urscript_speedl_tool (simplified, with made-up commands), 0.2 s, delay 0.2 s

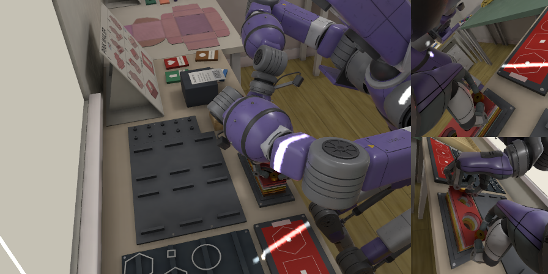R 90 665 773, -1 100 -2, -54 -2 -84, 11, tips 18 28 106, 18 64 108, 7 44 64, -10 42 56. L 121 666 643, 2 100 0, -98 2 22, 11, tips 17 -29 107, 18 -65 108, 6 -45 63, -10 -42 57. Base. Camera 717, -4 63 77, 100 7 0

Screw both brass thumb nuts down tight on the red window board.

right: speedl(in_tool([0.003, -0.004, 0.000, 0.03, -0.02, -0.56]), a=5)
right: rq_move(220)
right: set_thumb([0.000, 0.000, 0.000])
right: set_index([0.000, 0.000, 0.000])
right: set_middle([0.000, 0.003, 0.012])
right: set_ring([0.000, -0.002, 0.010])
left: speedl(in_tool([0.000, 0.000, 0.000, 0.00, -0.01, -0.56]), a=5)
left: rq_move(222)
left: set_thumb([0.005, 0.002, 0.003])
left: set_index([0.000, 0.000, 0.000])
left: set_middle([0.000, 0.007, 0.023])
left: set_ring([0.000, 0.002, 0.022])
set_base([0.000, 0.000, 0.00])
